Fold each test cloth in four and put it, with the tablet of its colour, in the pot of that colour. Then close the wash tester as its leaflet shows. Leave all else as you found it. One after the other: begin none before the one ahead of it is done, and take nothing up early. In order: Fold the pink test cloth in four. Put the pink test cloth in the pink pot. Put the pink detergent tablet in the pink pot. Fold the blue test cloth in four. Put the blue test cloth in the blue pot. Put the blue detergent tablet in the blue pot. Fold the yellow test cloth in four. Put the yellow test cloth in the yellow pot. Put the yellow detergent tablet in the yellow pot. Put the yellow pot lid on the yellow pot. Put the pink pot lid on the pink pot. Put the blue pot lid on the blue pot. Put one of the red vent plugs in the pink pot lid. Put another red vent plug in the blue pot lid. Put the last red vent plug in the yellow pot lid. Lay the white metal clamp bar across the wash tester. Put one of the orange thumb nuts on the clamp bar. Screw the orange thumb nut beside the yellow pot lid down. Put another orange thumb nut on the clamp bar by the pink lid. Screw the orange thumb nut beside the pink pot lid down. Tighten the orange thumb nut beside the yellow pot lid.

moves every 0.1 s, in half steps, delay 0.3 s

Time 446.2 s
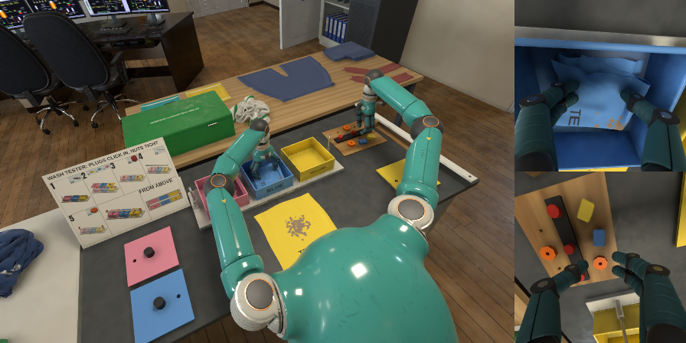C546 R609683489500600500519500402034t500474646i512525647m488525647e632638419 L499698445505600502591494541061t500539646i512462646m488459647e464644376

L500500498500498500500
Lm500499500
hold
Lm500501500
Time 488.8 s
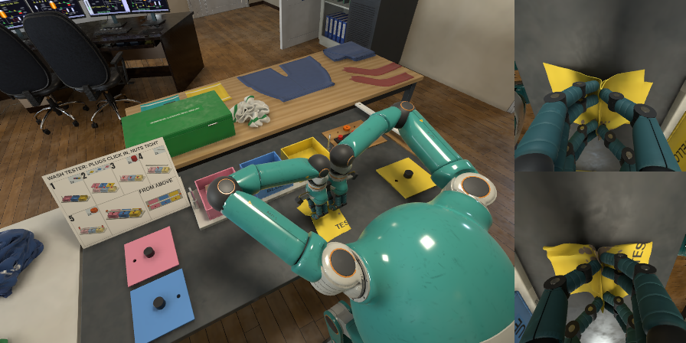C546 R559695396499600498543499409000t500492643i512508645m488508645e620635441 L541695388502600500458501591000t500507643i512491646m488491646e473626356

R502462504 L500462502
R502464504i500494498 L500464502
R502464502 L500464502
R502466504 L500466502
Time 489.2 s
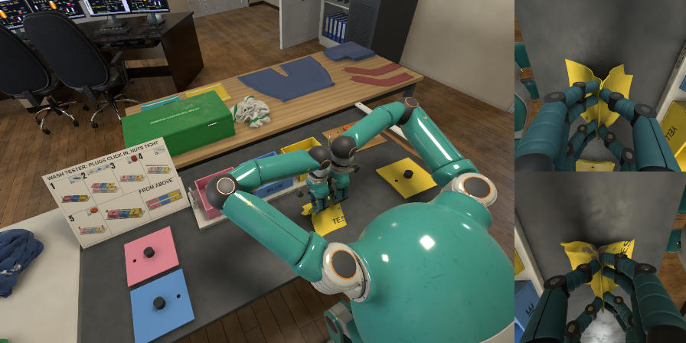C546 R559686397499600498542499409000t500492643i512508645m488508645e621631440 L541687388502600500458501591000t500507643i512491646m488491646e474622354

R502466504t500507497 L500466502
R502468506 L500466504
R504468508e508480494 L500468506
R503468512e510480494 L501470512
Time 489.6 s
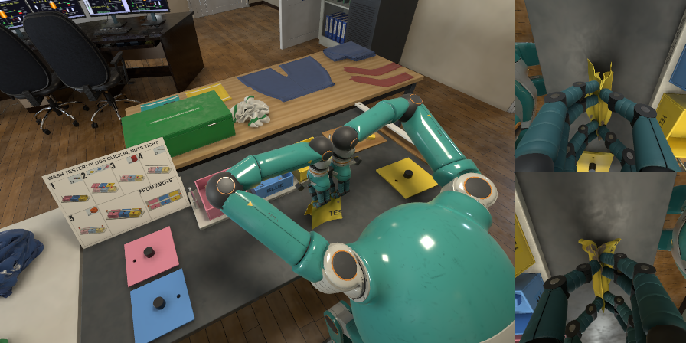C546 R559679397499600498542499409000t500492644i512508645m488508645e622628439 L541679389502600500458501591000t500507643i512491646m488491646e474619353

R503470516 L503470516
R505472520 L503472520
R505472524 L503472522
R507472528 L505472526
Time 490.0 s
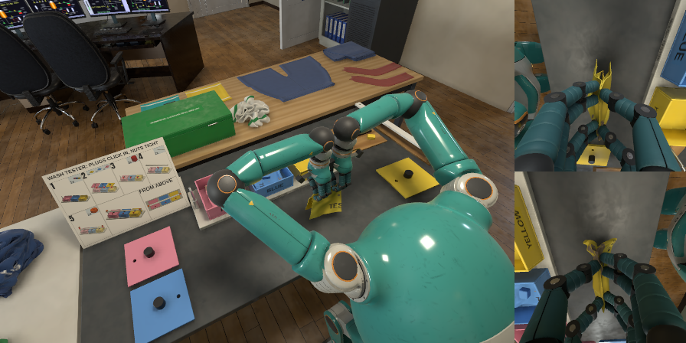C546 R560672399499600498543499410000t500492644i512508645m488508645e624624438 L542672391502600500458501591000t500507643i512491646m488491646e476617353

R507472528 L505472528
R507476528 L505476526
R505482526 L503480522e514488509
R503488518 L501488516
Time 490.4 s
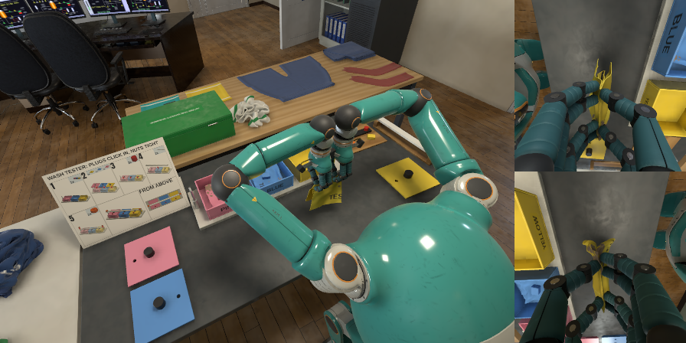C546 R561665405499600498543499410000t500492644i512508645m488508645e627623438 L543666397502600500458501591000t500507643i512491646m488491646e479615356

R501492512 L500492510
L500498506
R502500502
hold
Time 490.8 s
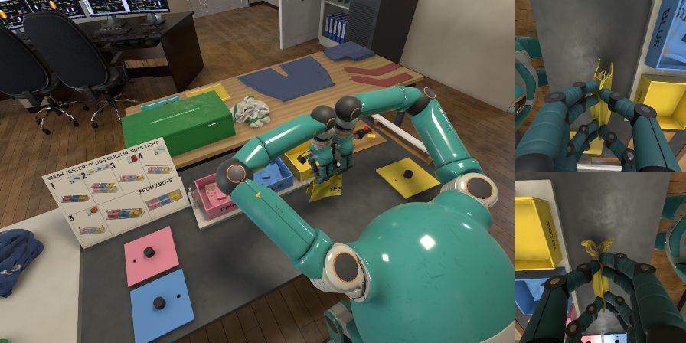C546 R561662409499600498543499410000t500492644i512508645m488508645e629622438 L543663400502600500458501591000t500507643i512491646m488491646e481613358

hold
hold
hold
hold
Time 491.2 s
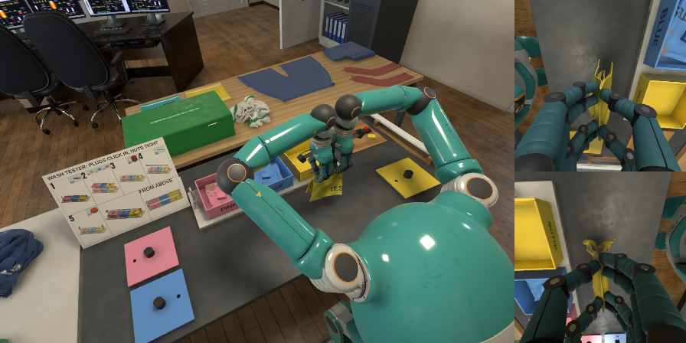C546 R561662409499600498543499410000t500492644i512508645m488508645e629622438 L544663401502600500458501591000t500507643i512491646m488491646e482613358

hold
hold
hold
hold
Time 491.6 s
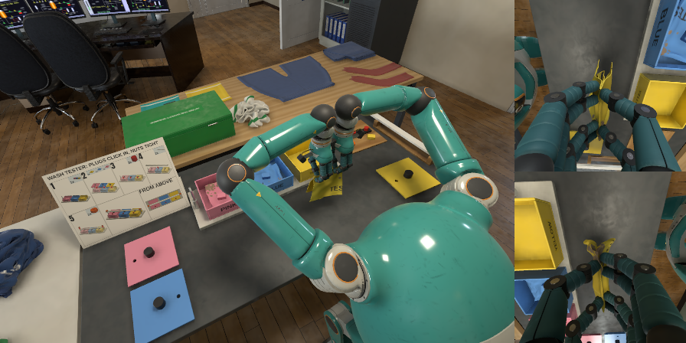C546 R561662409499600498543499410000t500492644i512508645m488508645e629622438 L544663401502600500458501591000t500507643i512491646m488491646e482613358

hold
R502500506 L500500504
R503500512502500500500 L502498510502500500500
R505498522 L503498520504500500500
R507496530504500500500 L507496530
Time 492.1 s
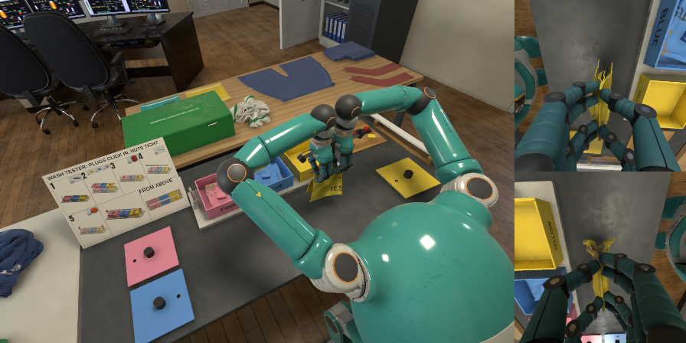C546 R561662409499600498543499410000t500492644i512508645m488508645e629622438 L544663401502600500458501591000t500507643i512491646m488491646e482613358

R508496538506500500500 L506496538504498500500
R510496543506500500500 L508494542506498502500
R510494545506500500500e524496501 L508494544506500502500
R508494546506500502500 L506494544506500500500
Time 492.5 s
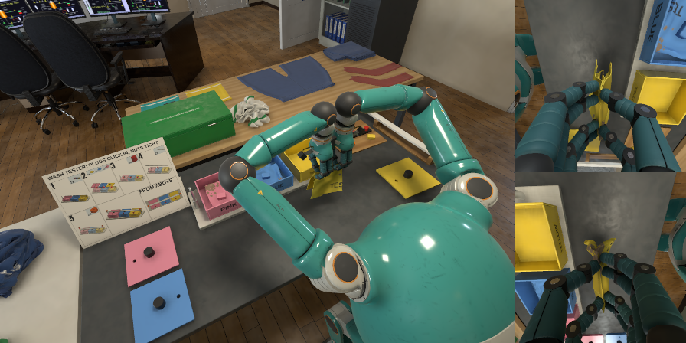C546 R562661414499600501543501410000t500492644i512508645m488508645e632623439 L545662406502600502458499591000t500507643i512491646m488491646e484613362

R506494544506500500500 L504494544506500500500
R506494544506500500500 L502494544508500500500
R504496544506500500500 L502496542
R502496544506500500500 L500496542506500500500
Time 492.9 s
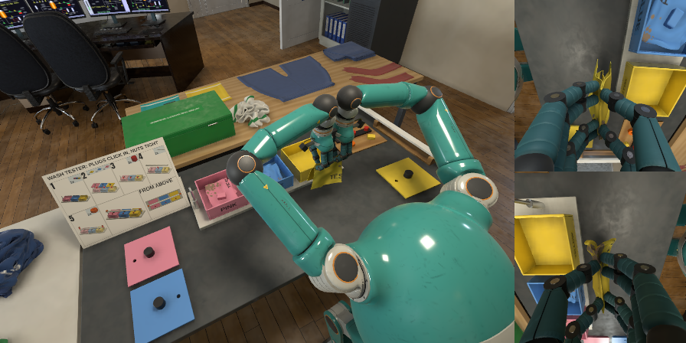C546 R564660424498600504543505410000t500492644i512508645m488508645e635623439 L546660415502600506457496590000t500507643i512491646m488491646e489613366

R500496544506502500500e508490496 L498496542508500500500
R498496542506502500500e508482492 L496496542
R496496540506500500500e504486494 L492496540506498500500
R492498542506500502500 L490498540506498500500
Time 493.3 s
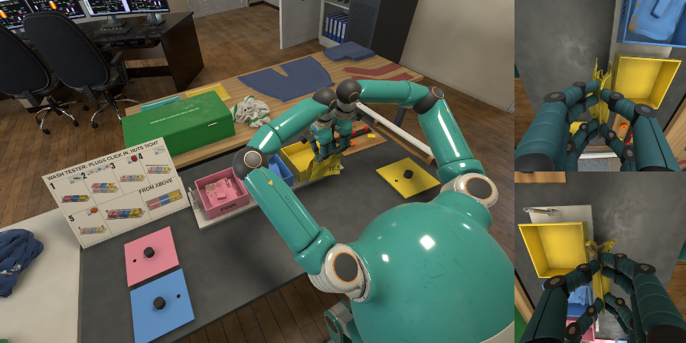C546 R565658433497600508543508410000t500492644i512508645m488508645e637622439 L547659425502600510458492590000t500507643i512491646m488491646e492614370

R488498539506500502500 L486498539508500502500
R486500539508500500500 L484498539508500502500
R484498537508500500500 L482498537508500500500
R484498537508500502500 L482500537508498502500
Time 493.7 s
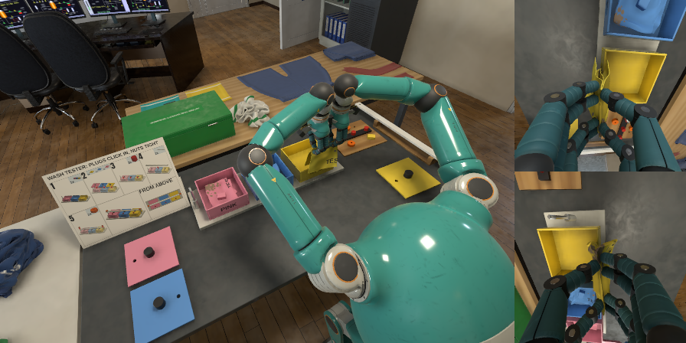C546 R563657442496599512542512410000t500492644i512508645m488508645e636621439 L546658433502599514457488590000t500508643i512491646m488491646e495615372

R484500539510500502500 L480500537510498502500
R484500539510500502500 L480498537510498502500
R482498537510500502500 L478498539510498502500
R482500539510500500500e486496495 L480498539510500502500e508498504
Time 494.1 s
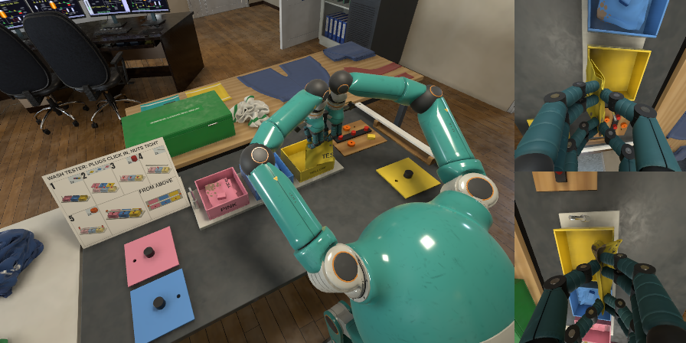C546 R560657450495598517543517411000t500492644i512508645m488508645e633622439 L542657441500598519457483589000t500508643i512491646m488491646e496616374

R482500541510500500500 L480498539510500502500
R482498539510500502500 L480498539510498502500
R484500539510500502500 L478500539508498502500
R484502541510500502500 L478500539510500502500
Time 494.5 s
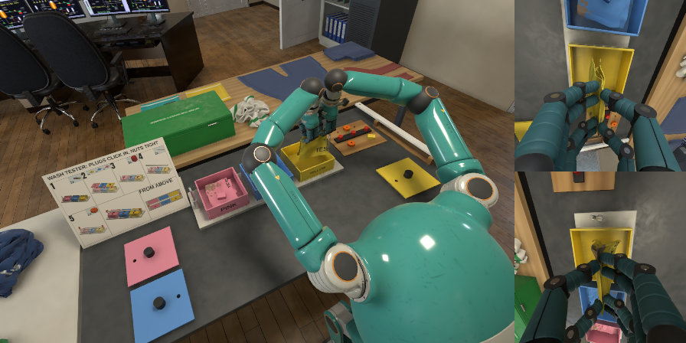C546 R556656458494597523542523412000t500492644i512508645m488508645e630621438 L538657450499597526457476587000t500508643i512491646m488491646e497616375

R482500541510500502500 L480500539510498502500
R482500539510500502500 L478500539510498504500
R482502539510500502500 L478500539510498502500
R482502541510500502500 L480500539510500502500
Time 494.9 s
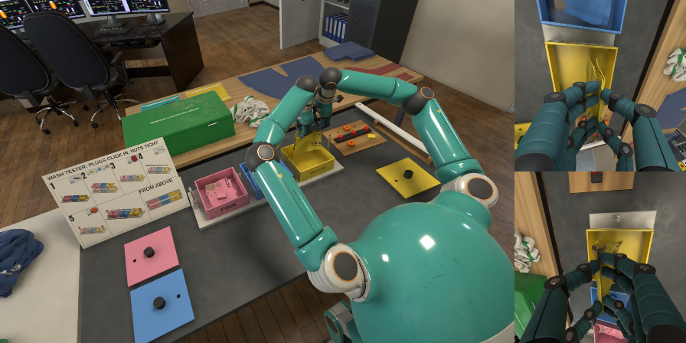C546 R552656466492595529542530414000t500492644i512508645m488508645e626622438 L534656458498595532457470585000t500508643i512491646m488491646e499618377

R482502541512498501500 L478502539510500502500
R484502541512498501500 L478502539510498502500
R482502543512500503500 L476502543510498504500
R480504547512500503500 L476502545512498505500
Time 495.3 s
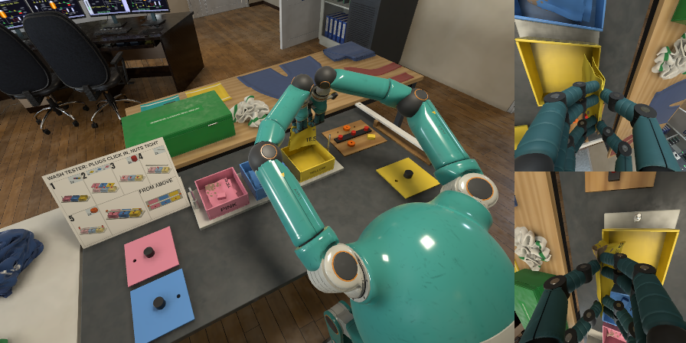C546 R548656475491593535542536417000t500492644i512508645m488508645e622623437 L531656467496593538457464583000t500508643i512491645m488491646e501620380

R480506547512500503500 L476504545512498503500
R480506547512500503500 L476506545512498503500
R482506543512500503500 L476506543512498505500
R484508539512498503500 L478506537512498505500
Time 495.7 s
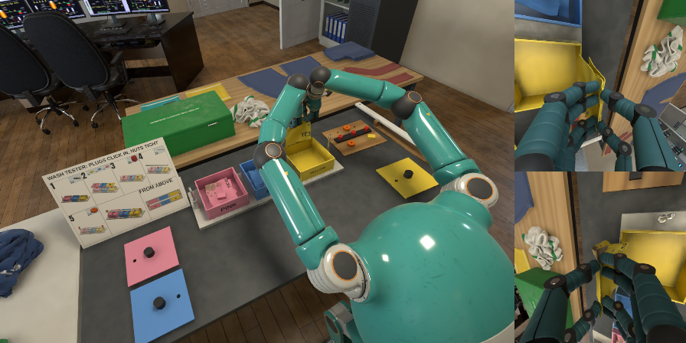C546 R543656484489590542542543420000t500492644i512508645m488508645e617625436 L526656476494589544456458579000t500508643i512491645m488491646e505622383

R488508533512498503500 L483506529510498502500
R491512526510500502500 L487510523510498502500
R493520520 L489520518i500506498
R495530514 L489530514
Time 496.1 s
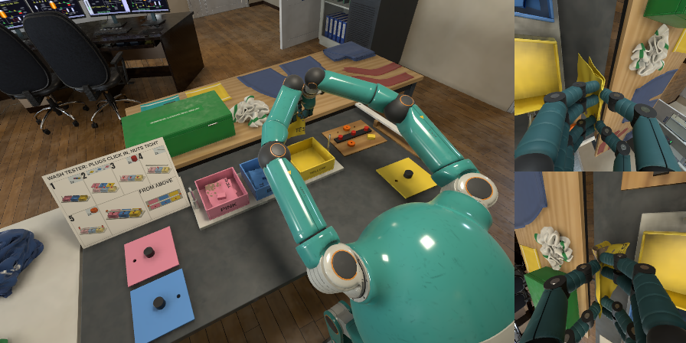C546 R539657493487586549542549424000t500492644i512508645m488508645e613627436 L522657485492586551456451575000t500508643i512491645m488491646e507625385

R498538510 L492536510500500500500
R500540508498500500500 L494538506498500500500
R502530506 L496528502
R502520502 L496518500
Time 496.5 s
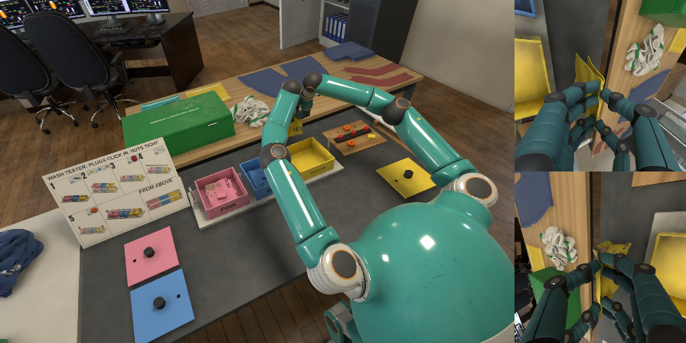C546 R537662496486585551542552426000t500492644i512508645m488508645e612631437 L520662488491584553456448574000t500508643i512491646m488491646e507628386

L496510500
R502504502500502498500
hold
hold
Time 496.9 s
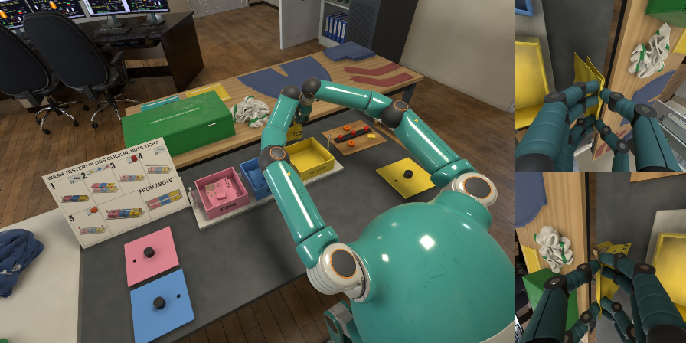C546 R537667496486585551542551425000t500492644i512508645m488508645e613633437 L520667489491585553456449574000t500508643i512491646m488491646e506630387

hold
hold
hold
hold
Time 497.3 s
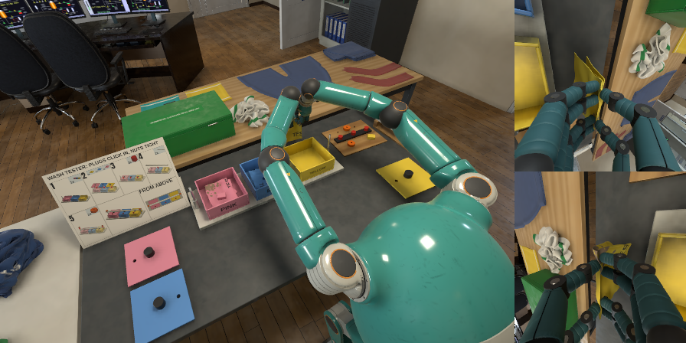C546 R537667497487585551542551425000t500492644i512508645m488508645e612633437 L520668489491585553456449574000t500508643i512491646m488491646e506630387

L496500500
hold
R502504500 L496502498
R504508496498500498500 L498506494498500498500
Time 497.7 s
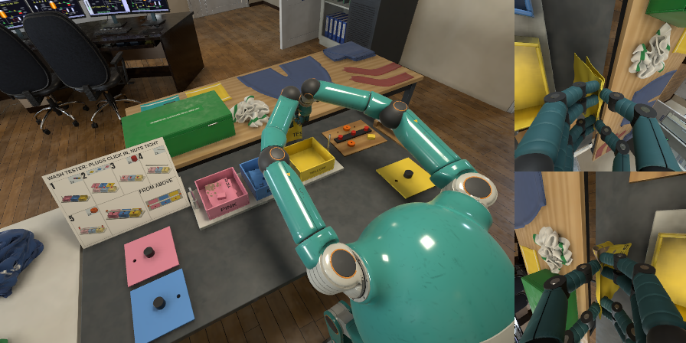C546 R537667497487585551542551425000t500492644i512508645m488508645e612633437 L520668489491585553456449574000t500508643i512491646m488491646e506630387

R506512490494500496500 L501512488494500496500
R509518486490502494500 L503516484490502494500
R511522482488502493500 L505520480488502493500
R513524481488502491500 L507522478488502493500
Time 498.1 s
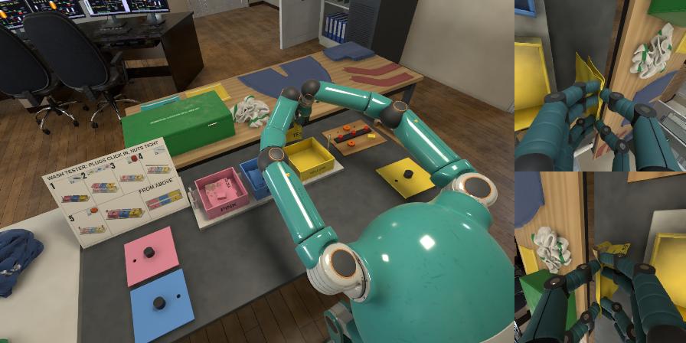C546 R538668495488586549543549424000t500492644i512508645m488508645e612633437 L521669487493586551456451575000t500508643i512491646m488491646e505630386

R513524479488504491500 L507522476488502491500
R513524479488504491500 L507524476486502491500
R511522478486502491500e492500498 L505522476486502491500
R511522478486502491500 L507520476488502491500
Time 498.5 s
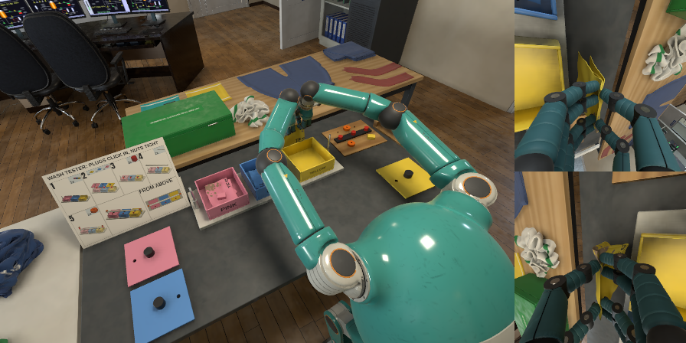C546 R540673491494591541544540419000t500492644i512508645m488508645e611634437 L523673483499590543455461580000t500508643i512491646m488491646e504632386

R513520477488502489500 L507520476488502491500
R513522477488502489500 L507520476486504491500
R511522478488504489500 L505520476488504491500
R511520480488504489500 L507520476488502491500
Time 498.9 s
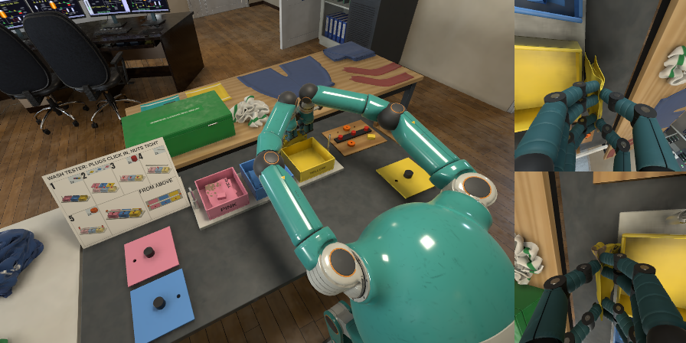C546 R543677485500595533545529416000t500492644i512508645m488508645e610635437 L526678477505594535454471584000t500508643i512491646m488491646e502634386

R511520478488504489500 L507518476488502489500
R513518479488504489500 L507516478488504489500
R513518479488502489500 L505516478488504489500
R511518478488502489500 L507516476488504489500
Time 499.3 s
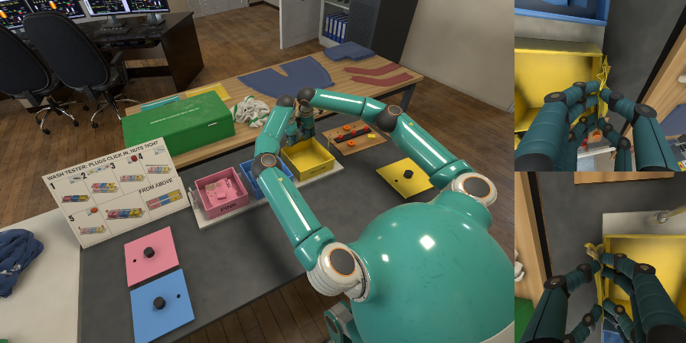C546 R545681480508597524545519412000t500492644i512507645m488508645e608637437 L528682472513596527455482587000t500508643i512491646m488491646e500636386

R511518478488504489500 L507516476488502491500
R511518478488504489500 L505516476488502491500
R511516478488504489500 L507514478488504489500
R511514480488504489500 L507512478488504489500
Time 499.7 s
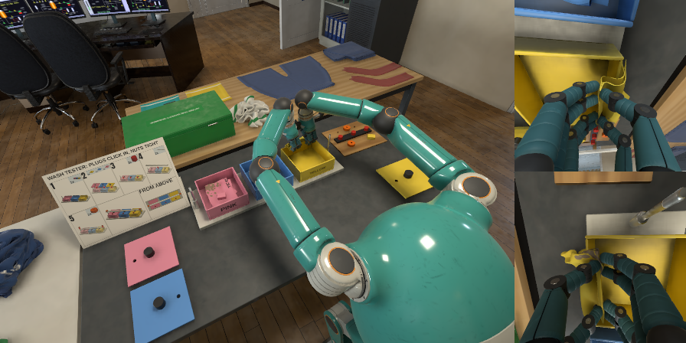C546 R547685475515598516544508410000t500492644i512508645m488508645e606639436 L530685467520596518456493590000t500508643i512491646m488491646e498639385

R511512480488504489500 L507512478488504491500
R511514478488504489500 L505512478488504491500
R513514479488504489500 L507512478488504491500
R513514479488504489500 L507514476488504491500
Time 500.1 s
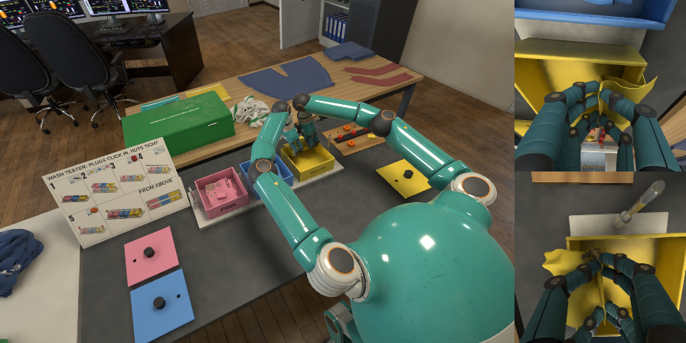C546 R549687470522597507542497409000t500492644i512508645m488508645e604640435 L532688462528596509459503591000t500508643i512491646m488491646e497641385

R513516477488504489500 L509516474488504491500
R513518475488504491500m500495498e498502500 L509516474488504491500e492508498
R515518473488504491500e504494502 L509516472486504493500
R515518473488504493500e508496504 L512518469486504493500
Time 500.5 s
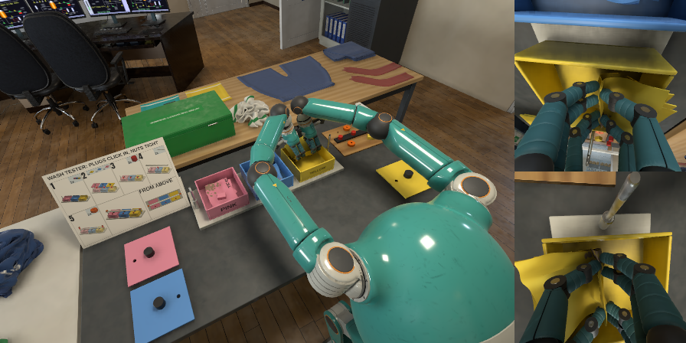C546 R552690465529596498539486409000t500492644i512507645m488508645e602643435 L535691457534594500462513592000t500508643i512491646m488491646e496644385

R515520473488504493500e510498504 L511520471488504495500
R513518475490504496500 L509516474490504496500
R511514482492504496500e506496504 L507512480492504498500
R506510490e502494500 L503508488496502498500
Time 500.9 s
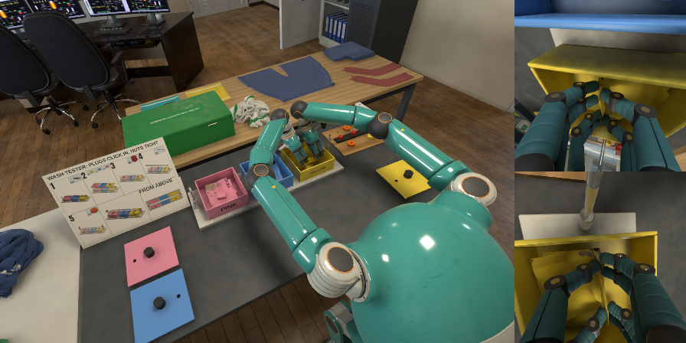C546 R555694459534593489536476410000t500492644i512507645m488508645e603642435 L538694451538592491466524591000t500508644i512491646m488491646e495646385

R502504496e500496502 L500504494
R502502498e502500502 L498502498
hold
hold
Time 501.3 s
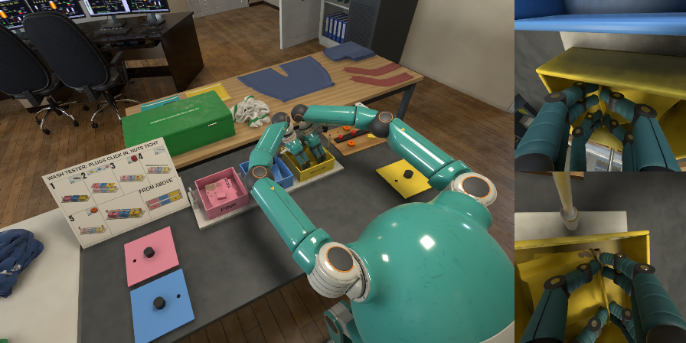C546 R556695456535592485534472410000t500492644i512507645m488508645e604641436 L539696448540591487468527591000t500508644i512491646m488492646e494647384

hold
R502502502498500500500 L496502500498500500500
R500504502494502498500t500506498i500496499m500496499 L496504500494502498500t500495498i500506498m500506498
R500506502490504494500t500499500i500501500m500501500 L498506500490502496500t500501500i500500499m500500499
R502504500490504494500t500492501i500507501m500507501 L498506500488504495500t500508501i500494500m500493500
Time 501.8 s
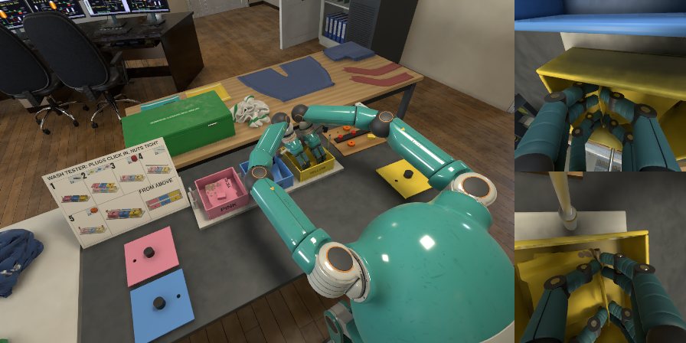C546 R556695456535592484534472410000t500492644i512507645m488508645e605641436 L539696448540591486468528591000t500508644i512491646m488492646e494647385

R502504498490504494500t500490501i500509501m500508501 L500502498488504495500t500509502i500493501m500492501
R502500494490502496500m500507501e480504489 L504500496490504496500i500493501m500492501
R502498492490502496500t500496501 L502498494492504496500i500497501m500496501
R502494494494502498500e492488492 L502496492494502498500
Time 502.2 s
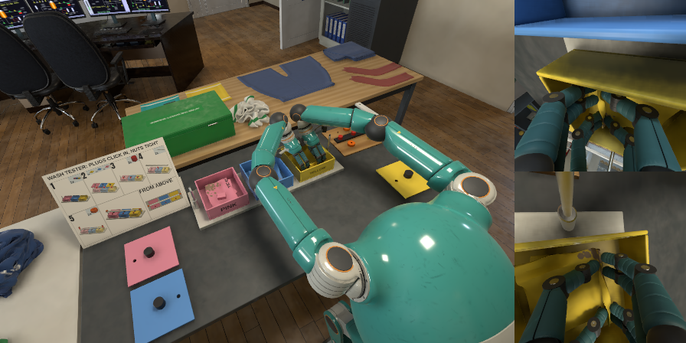C546 R557696456538589476530464412009t500486645i512513646m488513646e600644434 L539696448543588478472536589010t500514645i512487646m488487646e499649387

R502494494496502498500e494488494 L504494494496500500500
R502486496500500500500e502484500 L502488496
R500482496502498502500 L502480498502500502500
R500472502508498506500 L500472502508498504500
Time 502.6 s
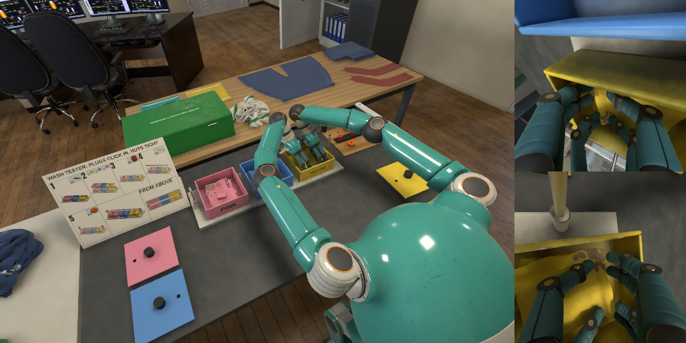C546 R557695454540587471528458413017t500482645i512516646m488516646e597643432 L540696446544586473474541588017t500517646i512484647m488483647e500650388

R498462506514496511500 L498462506514494511500i500499500
R496452510519494515500 L496452510519492515500
R493444512521494519500t500499500i500502500m500502500 L495444512521492519500t500502500i500498500m500499500
R493440516523494523500e550442504 L493440514523492523500i500499500
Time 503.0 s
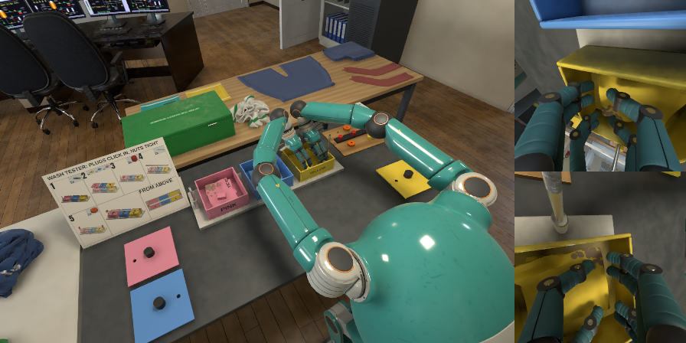C546 R557689455537590477531465412017t500482645i512517646m488516647e602637433 L540690447541589479471535589017t500517646i512484647m488483647e498645387

R493440518523494525500t500498500i500502500m500502500e552442500 L493440518523492525500t500502500i500498500m500498500
R495444518519494525500 L493444518519494523500
R495452516515496523500 L495452516515496521500
R496472510 L498472510509498514500
